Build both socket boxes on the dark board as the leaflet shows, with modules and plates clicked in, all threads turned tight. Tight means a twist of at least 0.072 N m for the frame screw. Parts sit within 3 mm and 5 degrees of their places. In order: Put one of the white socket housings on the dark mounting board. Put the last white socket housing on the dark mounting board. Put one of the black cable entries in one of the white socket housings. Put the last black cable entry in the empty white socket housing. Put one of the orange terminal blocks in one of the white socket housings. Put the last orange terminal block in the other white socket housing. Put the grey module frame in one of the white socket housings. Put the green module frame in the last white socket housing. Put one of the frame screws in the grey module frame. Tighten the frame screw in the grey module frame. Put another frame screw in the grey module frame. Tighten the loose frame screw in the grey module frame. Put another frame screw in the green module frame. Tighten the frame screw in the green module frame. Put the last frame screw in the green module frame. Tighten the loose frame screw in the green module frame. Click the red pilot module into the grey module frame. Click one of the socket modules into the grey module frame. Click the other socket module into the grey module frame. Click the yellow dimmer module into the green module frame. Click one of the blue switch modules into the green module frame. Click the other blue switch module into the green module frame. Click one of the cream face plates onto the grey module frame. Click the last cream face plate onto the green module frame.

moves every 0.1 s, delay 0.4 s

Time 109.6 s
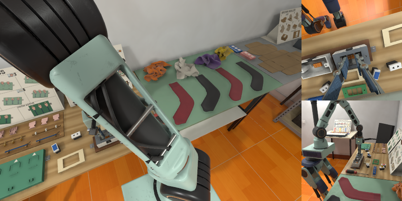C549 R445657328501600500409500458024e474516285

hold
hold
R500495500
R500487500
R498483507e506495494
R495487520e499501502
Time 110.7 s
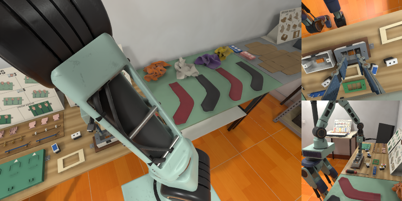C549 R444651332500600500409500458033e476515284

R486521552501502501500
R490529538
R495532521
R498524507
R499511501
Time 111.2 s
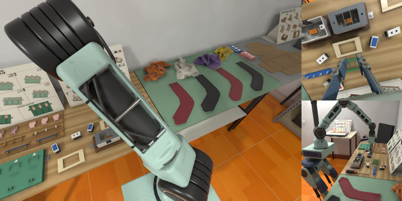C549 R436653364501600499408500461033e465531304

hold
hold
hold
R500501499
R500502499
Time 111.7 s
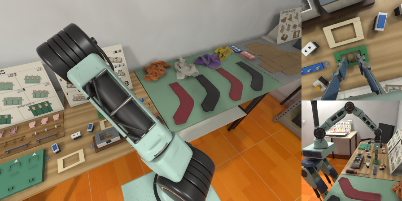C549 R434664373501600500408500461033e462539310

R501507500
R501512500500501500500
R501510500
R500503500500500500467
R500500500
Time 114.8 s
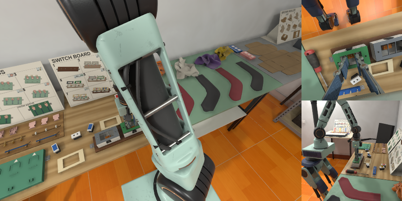C549 R476655341500600500409500459024e488511294

R500504500
R500502500
hold
hold
R500501500500500500510
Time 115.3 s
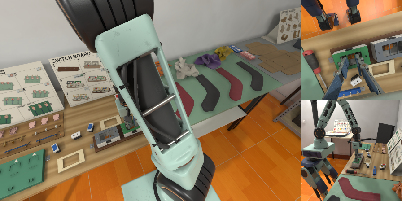C549 R476657341500600500409500459024e487512295

R500501500500500500508
hold
hold
R500495500
R500487500
R499484504500495500500
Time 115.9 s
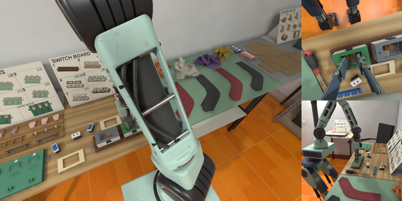C549 R476657342500600500409500459033e487513296

R496487511500488500500
R492493523500477499485e496504508
R488497535500464499500e493510519
R486499544500455500500e495514528
R485500548500451500500
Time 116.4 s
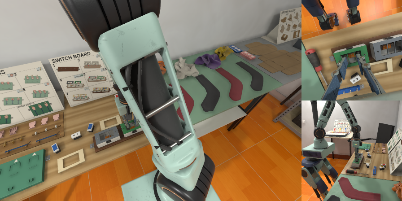C549 R476652342500600500410500456033e489511293

R484500548500450500500
R483500548500449501500
R485505546500452501500
R487515542501457501500
R490524531501468501500
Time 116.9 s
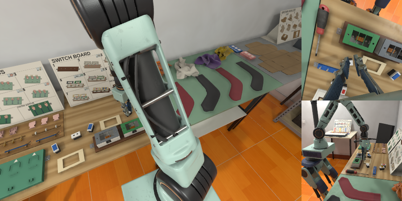C549 R469650364501600499466500406018e487518308

R494527517501482501500
R497521505501493500500
R499510500
R500502500
hold
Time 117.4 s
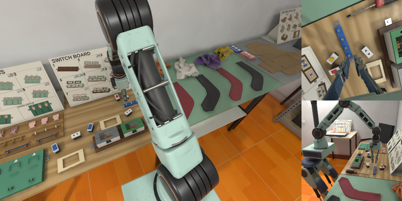C549 R463656384501600499536498407018e488529323

hold
R501507499
R502512499
R501510500
R500503500500500501482
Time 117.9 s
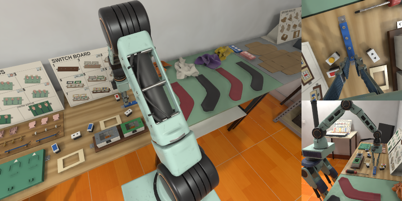C549 R462662385501600499542499409018e487532326

hold
hold
hold
hold
hold
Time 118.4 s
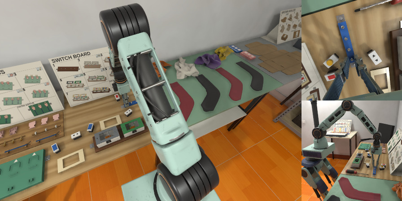C549 R463665385500600499542499409013e487534328

R500498500
R500488500e498494493
R499476498500498500500e500487487
R495465489500489499500e506479481
R492461480500478499500e511474477
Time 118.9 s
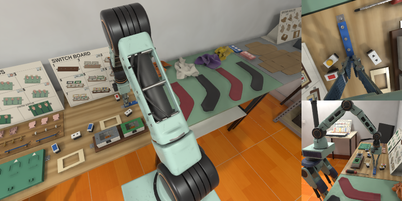C549 R463665385500600499542499409008e487534327

R486472468500466500500e510477477
R482487459500456500500
R480497454499451499500
R479499454499450499500
R479500454499450500500
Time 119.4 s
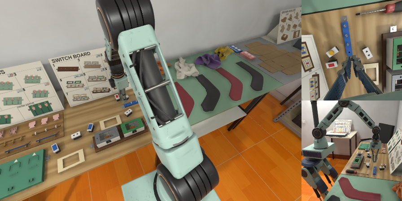C549 R461651381500600500557500418007e489525319

R480501453499450500500
R480500453499451500500
R479500454499451501500
R480500454499451500500
R481501456499452500500
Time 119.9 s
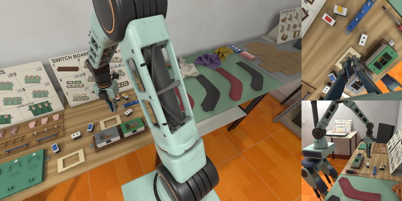C549 R450648357501600500600499492007e493517310

R482502461499458500500e501501504
R486505469499467500500e503505513
R492508482499480501500e502507515
R497511492499491501500e500507513
R499508497e499505507
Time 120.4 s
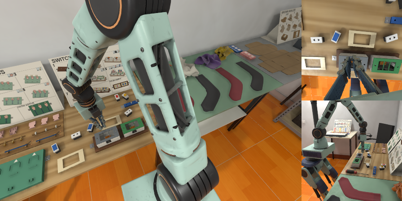C549 R439648332501600501566499575007e493514305

Re499502502
R500500500
hold
hold
hold
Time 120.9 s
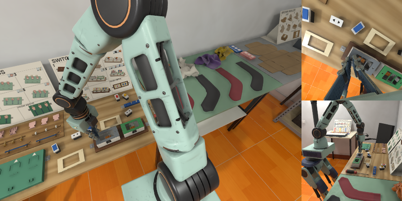C549 R435652323500600500537500593007e493517311

R500501500
R499502500e501503505
R499504500e501505508
R500506500e500505507
R500507500e498504505
R500507500e497503504
hold
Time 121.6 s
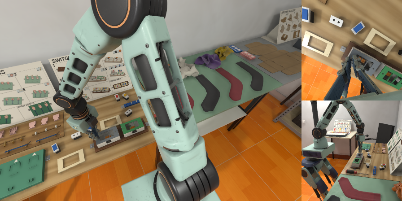C549 R435653323500600500537500593007e493518313

R500502500
hold
hold
R500502500500524500500
R500502500500548500500
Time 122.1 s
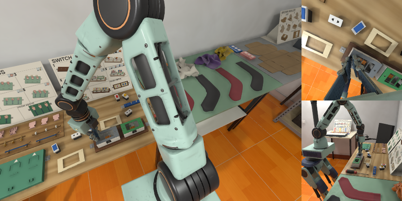C549 R434655323500600500537500593007e492520314

R500502500500558500500
R500502500500559500500
R500502500500559500500
R500502500500559500500
R500502500500559500500
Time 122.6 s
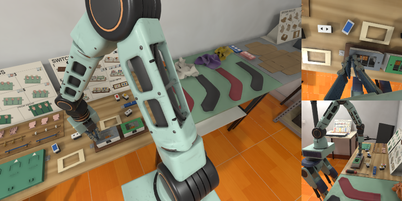C549 R435655323500600500581500559007e489518310

R500502500500559500500
R500502500500560500500
R500502500500560500500
R500502500500559500500e488499481
R500502500501558500500
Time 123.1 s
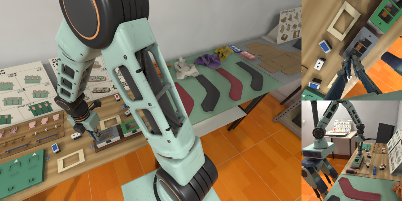C549 R435655323500600500589500455007e484516302

R500502500501559500500
R500501500500559500500
R500501500500559500500
R500501500500559500500
R500501500500559500500
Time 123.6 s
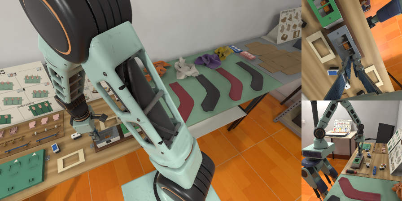C549 R435655323500600500512500401007e480515295

R500501500500559500500
R499501500500559500500
R499501500500558500500
R500501500500558500500
R500501500500559500500e486506481
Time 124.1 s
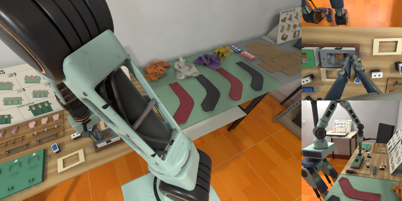C549 R435655323500600500417500445007e475516287

R500501500500559500500
R500501500500558499500
R500501500500558499500
R500501500500558500500
R500501500500559500500
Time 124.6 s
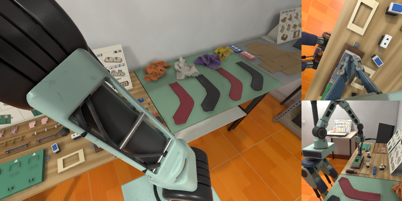C549 R435655323500600500413500549007e470518279

R500501500500558500500
R500501500500558500500
R500501500500558500500
R500501500500558500500e485516479
R500501500500554500500
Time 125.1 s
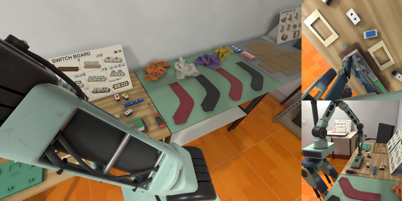C549 R435655323500600500515500599007e462523267

R499501500500534500500
hold
R500501500500502500500
hold
hold
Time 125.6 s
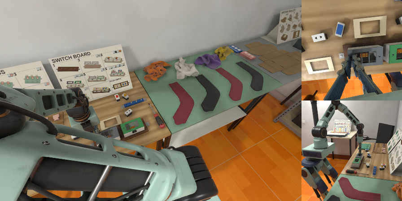C549 R435655323500600500588500548007e456529259

R500501500500499500510
R500501500500499500508
hold
hold
R500500500500496500500
R500499500500475500500
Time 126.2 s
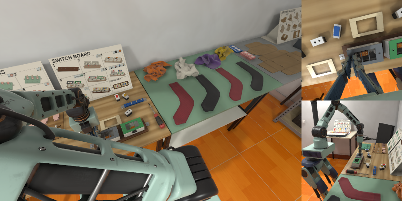C549 R435655323500600500590500544009e455530258

R500499500500453500500
R500499500500443500500
R500499500500440500500
R500499500500439500500
R500499500500440500500
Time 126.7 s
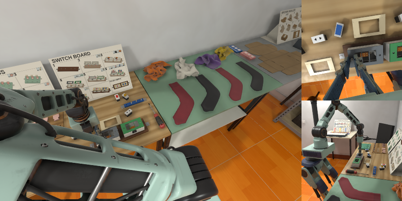C549 R435655323500600501582499558016e457529260

R500500500500441500500e510492516
R500500500500441500500
R500500500500440500500
R500500500500440500500
R500500500500441500500
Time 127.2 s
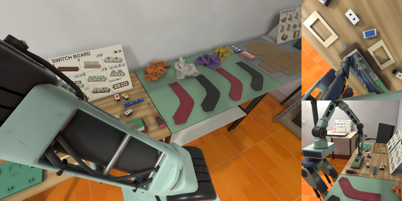C549 R435655323500600500485500599016e464521270

R500500500500440499500
R500500500500440499500
R500500500499441500500
R501500500499441500500
R500500500500440500500
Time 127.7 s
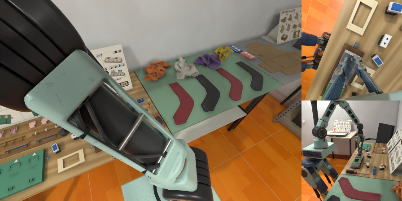C549 R435655323500600500405500530016e470518279

R500500500500440500500
R500500500500441500500e508499512
R500500500500441500500
R500500499500441500500
R500500500500440500500
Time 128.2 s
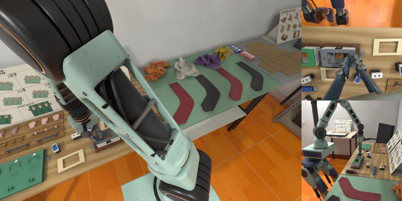C549 R435655323501600500432501427016e476516288

R500500500500440500500
R500500500500440499500
R500500500500441499500
R500500500499441500500
R500500500499441500500e510502514
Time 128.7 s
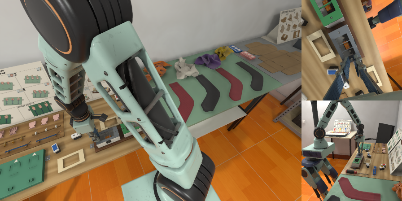C549 R435655323500600501536500407016e481515295

R500500501500440500500
R500500500500440500500
R500501500500441500500
R500501500500440500500
R500501500500440500500
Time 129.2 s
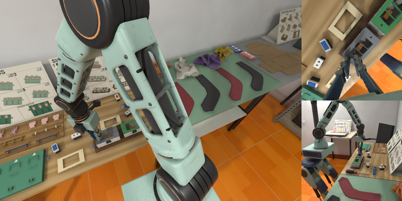C549 R435655323501600500600499492016e486517304

R501501500499444500500e516510526
R500500500499465500500
Re506504509
R499500499500499500500
hold
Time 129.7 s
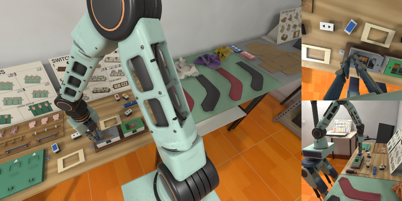C549 R435655323501600501551499586016e491519313

R500500500500500500484
hold
hold
hold
hold
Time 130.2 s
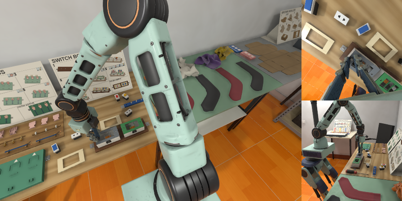C549 R435655323501600500522500598016e495522318

hold
R500500500500504500500
R500500500500525500500
R500500500500547500500
R500500500500558500500
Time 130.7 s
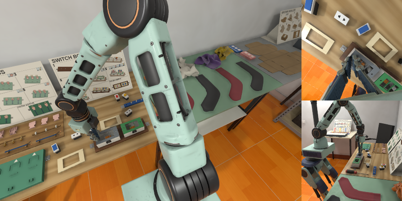C549 R435655323501600500522500598007e495522318

R500500500500560500500
R500500500500559500500
R500500500501559500500
R500500500500560500500
R500500500500560500500
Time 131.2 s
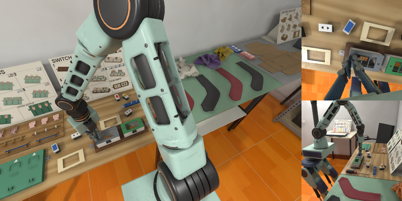C549 R435655323500600500572500569007e492519314

R500500500500560500500
R500500500500560500500
R500500500500560500500
R500500500500559499500
R500500500500560499500
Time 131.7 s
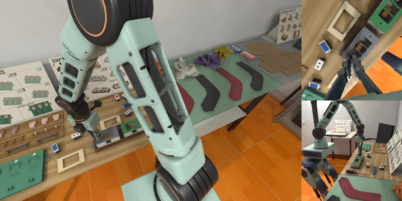C549 R435655323500600500594500465007e486517305

R500500500500560500500e489499482
R500500500500560500500
R500500500500560500500
R500500500500559500500
R500500500500559500500
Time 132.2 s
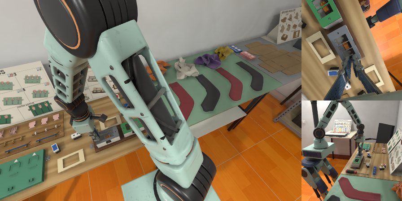C549 R435655323501600500510500400007e481516297

R500500500500559500500
R500500500500559500500
R500500500500560500500
R500500500500559500500
R500500500500560500500
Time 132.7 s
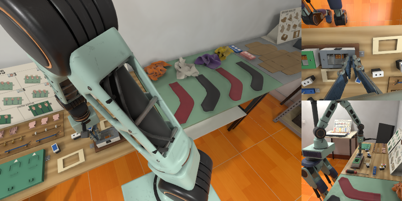C549 R435655323500600500414500449007e476516288

R500500500500559499500e487506480
R500500500500560499500
R500500500500560500500
R500500500501559500500
R500501500500560500500
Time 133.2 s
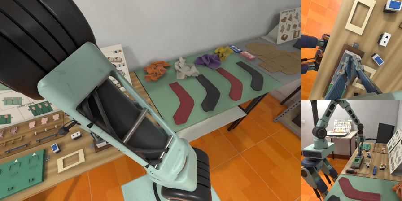C549 R435655323500600500423500563007e469518278

R500501500500559500500
R501500500500560500500
R500500500500560500500
R500500500500556500500e483517476
R500500500500535499500
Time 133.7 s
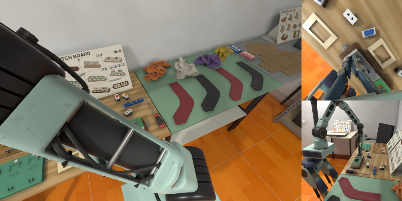C549 R435655323500600500512500599007e464521271

hold
hold
hold
R500500500
R500500500500500500510
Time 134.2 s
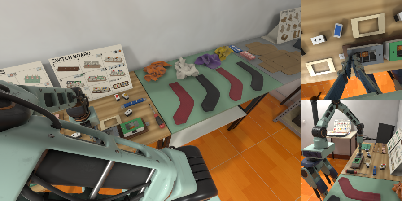C549 R435655323500600500589500546007e457528260

R500500500500500500508
hold
hold
R500500500500487500500
R500499500500463500500
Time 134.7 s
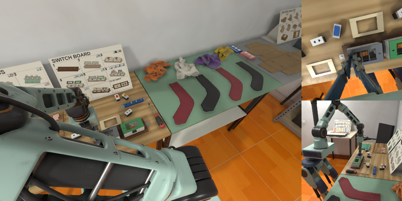C549 R435655323500600500590500545014e457528260

R500499500500446500500
R500499500500441500500
R500499500500440500500
R500499500500441500500
R500500500500441500500
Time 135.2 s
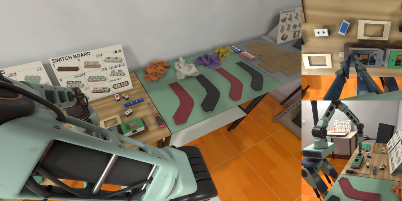C549 R435655323501600500568500573015e458526262

R500500500499440500500e511493517
R500500500499439500500
R500500500500440500500
R500500500500440500500
R500500500500441500500
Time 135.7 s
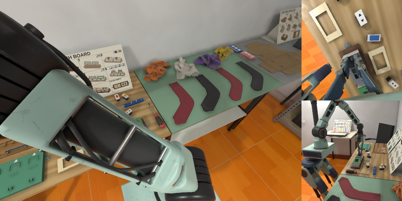C549 R435655323501600500464500593015e466520272

R500499500499441500500
R501499500499441500500
R500500500500440500500
R500500500500440500500
R500500500500440500500
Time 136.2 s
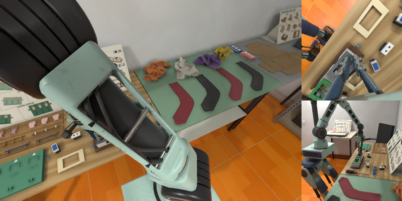C549 R435655323501600501400500508015e472517281

R500500500500440500500
R500500500500441500500e507499513
R500500500500440500500
R500501500500441500500
R500501500500441500500
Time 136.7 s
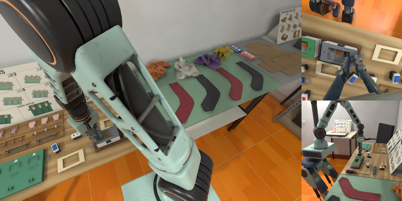C549 R435655323500600500450501414015e477515290

R500500500500440499500
R500500500500440499500
R500500500500440500500
R500500500499440500500e510503514
R500500500499440500500
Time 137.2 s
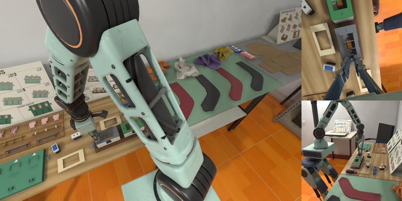C549 R435655323500600501555500417015e482516298

R500500500500441500500
R500500500500441500500
R500501500500440500500
R500501500500441500500
R501501500499441500500
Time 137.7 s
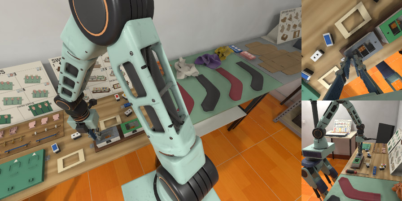C549 R435655323501600500599499514015e487517306

R500500500499454500500e513509522
R499500500500478500500
R500500500500494500500
hold
hold
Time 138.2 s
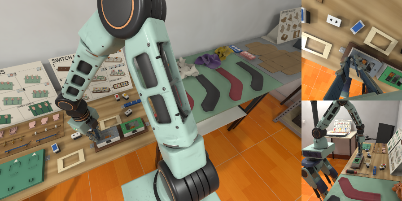C549 R435655323501600500533500595015e493520316

R500500500500500500485
hold
hold
hold
hold
